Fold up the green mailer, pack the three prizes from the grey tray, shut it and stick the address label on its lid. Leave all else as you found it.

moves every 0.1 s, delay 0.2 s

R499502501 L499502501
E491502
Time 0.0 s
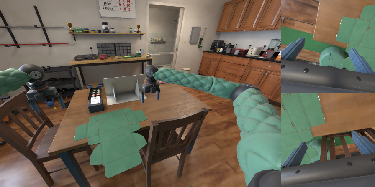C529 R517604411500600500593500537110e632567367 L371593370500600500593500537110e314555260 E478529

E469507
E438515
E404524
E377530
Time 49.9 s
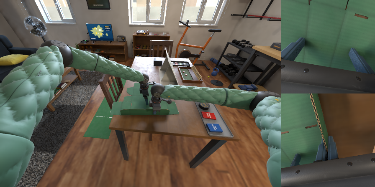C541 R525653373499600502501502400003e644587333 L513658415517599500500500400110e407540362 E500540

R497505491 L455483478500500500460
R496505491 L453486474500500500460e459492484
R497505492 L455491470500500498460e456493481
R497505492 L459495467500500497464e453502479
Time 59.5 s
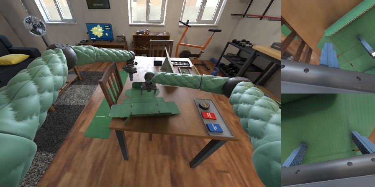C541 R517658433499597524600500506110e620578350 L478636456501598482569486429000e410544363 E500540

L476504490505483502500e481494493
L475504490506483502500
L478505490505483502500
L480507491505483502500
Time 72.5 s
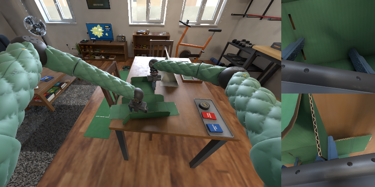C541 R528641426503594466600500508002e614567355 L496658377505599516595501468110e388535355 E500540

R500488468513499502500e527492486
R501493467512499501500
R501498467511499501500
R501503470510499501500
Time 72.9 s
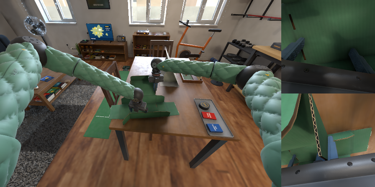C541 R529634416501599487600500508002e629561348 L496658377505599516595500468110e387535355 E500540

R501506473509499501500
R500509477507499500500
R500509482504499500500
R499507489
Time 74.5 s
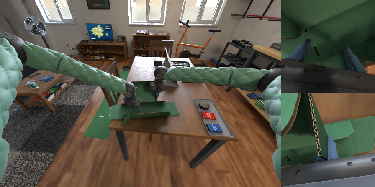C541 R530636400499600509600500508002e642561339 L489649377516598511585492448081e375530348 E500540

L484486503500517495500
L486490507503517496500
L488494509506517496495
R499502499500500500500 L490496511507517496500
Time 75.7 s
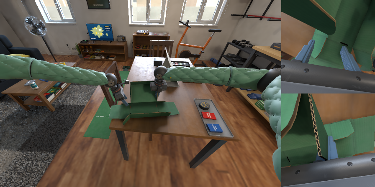C541 R531636400499600509600500508002e643561339 L473640389540591506520498402064e349537331 E500540

L514534512502504499497
L517537507e525523523
L515531501e519517517
R500502498 L511521498e515513513
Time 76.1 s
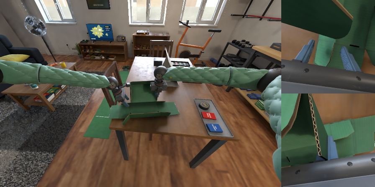C541 R531636400499600509600500508002e643561339 L476650394544590506507503400064e351545334 E500540

R499501499 L506514498
R499496505501501500500 L503506499
R499493511501501500500
R498491517
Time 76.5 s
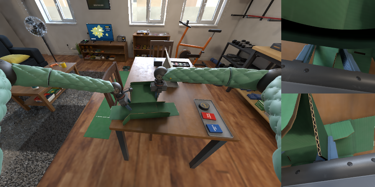C541 R531637400499600510600500508002e643561339 L479659394543590506507503400061e356550338 E500540

R498494518
R499496518498501500500
R499499515497501500528 L501503499
R500500510497500500500
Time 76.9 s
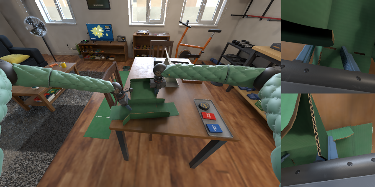C541 R530634407499599511600500508002e640560341 L479659394544590505507502400061e356550339 E500540

R500499505497500500500
hold
R501495497
R503482486
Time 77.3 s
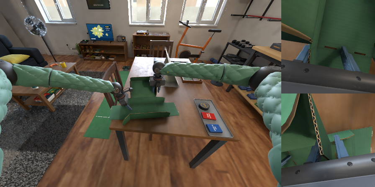C541 R530634411500600505600500507030e637560343 L479659394544590505507502400062e356550338 E500540

R505469476501500501495
R508471477502501504500
R512483485503501507487
R516499500506501510500
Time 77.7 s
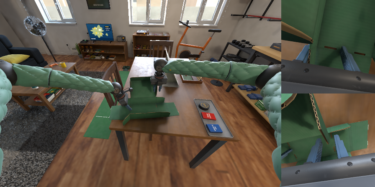C541 R531626405499600507600501507026e641557340 L479659394544590505507502400062e356550338 E500540

R519513511508502514492
R521520516508502516500
R522520517509502516492
R521518516509502515500
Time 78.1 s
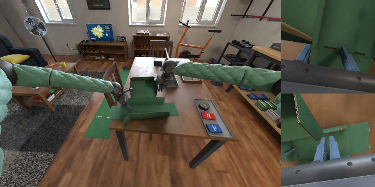C541 R537626405485598514599514506009e652561331 L479659394544590505507502400062e356550339 E500540

R519517515509502515500
R512510510506501509500
hold
R499499500501500501500
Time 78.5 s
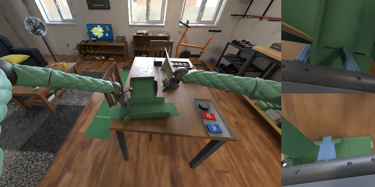C541 R546635413463589528593536506000e662570319 L479659394544590505507502400062e356550339 E500540

hold
hold
R499498499
hold
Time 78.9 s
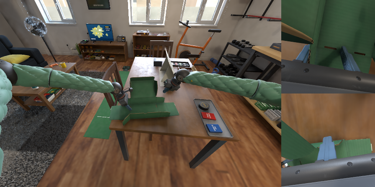C541 R547636414462588529592538507000e664571317 L479659394544590505507502400062e356550339 E500540

R498498499
hold
R498498499
hold
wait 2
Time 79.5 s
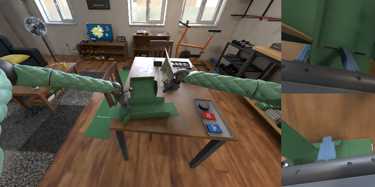C541 R546635413462588529592538507000e664571317 L479659394544590505507502400062e356550339 E500540

R498513501
R497528504
R496535505500499500500
R497532502
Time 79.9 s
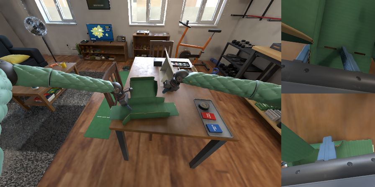C541 R546637414462588529592538507000e663572318 L479659395544590505507502400062e356550339 E500540

R498523485
R499515467
R498505462e509501489
R494501466500500499500
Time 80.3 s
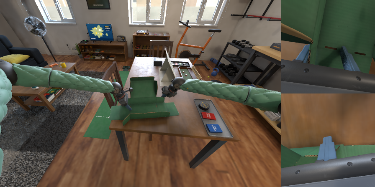C541 R545652411462588528592538507000e661578318 L479659394544590505507502400062e356550338 E500540

R483499471500500496500
R472499474500500492500
R462499483501500490500
R458499492501500489500
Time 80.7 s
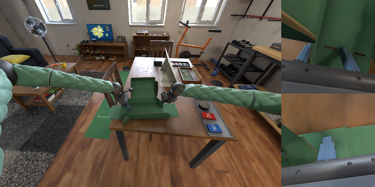C541 R540653398465589529594534507000e664578315 L479659395543590505507502400061e356550339 E500540

R459498502501500488500
R464498509501499489500
R475498512500500493500
R488495511
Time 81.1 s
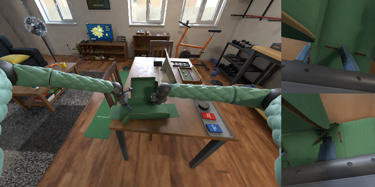C541 R526653395478593530598520507000e651579328 L479659395544590505507502400062e356550339 E500540

R499477504500500501500
R506459494500499502500e509480497
R512455483499499503500
R517461475496499504500
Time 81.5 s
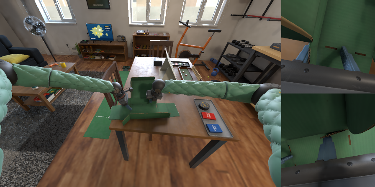C541 R520649399484594530599515507000e644578335 L480659394544590505507502400062e356550338 E500540

R524478467493499505500
R529493461491498506500
R533501457489497506500
R532501457489497506500
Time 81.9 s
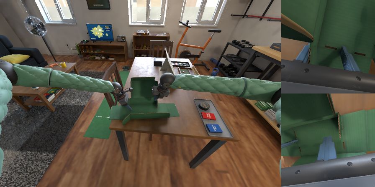C541 R528634387477595523597522508000e654570328 L480659394544590505508502400062e356550339 E500540

R532500457490497506500
R531502457490497506500e529498460
R529509460490497506500
R525517464491498505500
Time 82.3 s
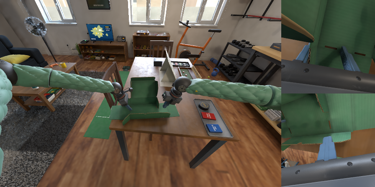C541 R542635369468594508595531508000e669570310 L479659395544590505508502400062e356551339 E500540

R514532477494499503500
R502541494
R494535516e487514519
R492518533
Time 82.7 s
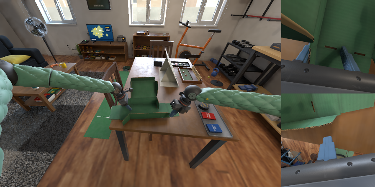C541 R550645358462593498592538507000e678572296 L479659395544590505508502400062e356551340 E500540

R491506536
R488502530500500499500
R478502524500500495500
R468501520501500492500
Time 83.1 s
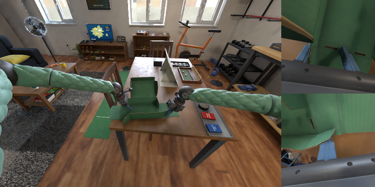C541 R547652370462592497592538507000e673576304 L479659395544590505507502400062e356551339 E500540

R460499511502500489500
R458498500502500488500e460498546
R460497489501500488500
R466497482501500489500
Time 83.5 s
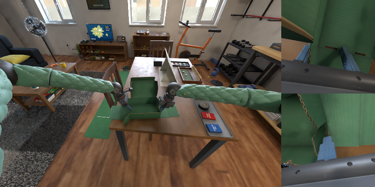C541 R536653377471596498596529507000e660578319 L479659395544590505507502400062e356551339 E500540

R480498482501500493500
R491498484
R498498490
hold
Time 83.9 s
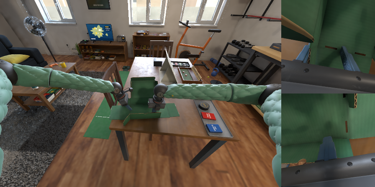C541 R522653371486599499599514508000e648576332 L480659394544590505507502400062e357550339 E500540

hold
R500499499
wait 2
R502476504500500501500
R506454510500500502500
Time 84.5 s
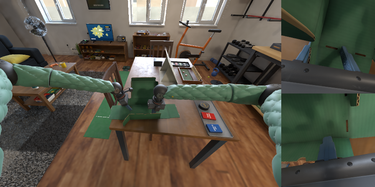C541 R522653369486599499599514508000e648577332 L480659394544590505507502400062e356550339 E500540

R518452515500500501500
R531466518500500497500
R543482521500500494500e514483489
R551495523500500492500e515487487
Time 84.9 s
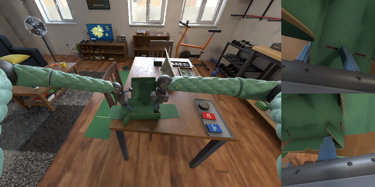C541 R525639373485599499599515508000e651570330 L480659394544590505507502400062e356550339 E500540

R555504523501500491500e514494486
R554507522501500491500e514497486
R551513520e511501487
R549520520
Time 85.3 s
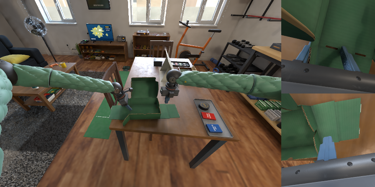C541 R549636384496600500600504508000e659564324 L479659394544590505507502400062e356551339 E500540

R547525519
R543528517
R532537513
R519543508
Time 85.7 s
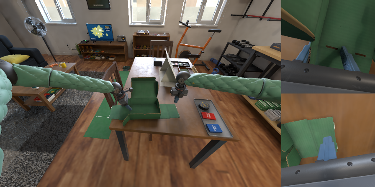C541 R569645393499600500600501508000e666565315 L479659394544590505507502400062e356550339 E500540

R507528503
R501509500
hold
hold
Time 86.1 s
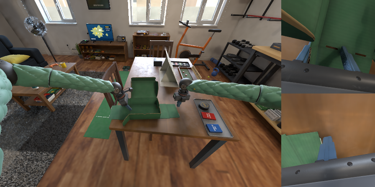C541 R577659396499600500600501508000e667571313 L479659394544590505507502400062e356550339 E500540

R499498488500503499500e500497501
R499499480500505499500e503500496
R498501484e501503498
R496503493
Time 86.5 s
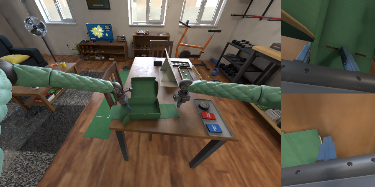C541 R577659394500600500600500506000e667570312 L479659394544590505507502400061e356550339 E500540

R491503498500500500500
R489500499
R490498499
R491497499500500501500
